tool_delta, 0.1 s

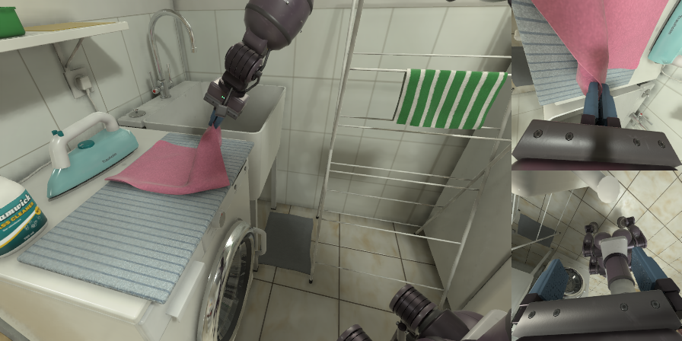R 804 190 414, 0 100 0, 49 0 -87, 94. L -114 279 628, -48 87 13, -83 -50 24, 3. Camera 1260, -1 58 82, 100 2 0

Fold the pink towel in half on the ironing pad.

R500500500 L499537516508500500497
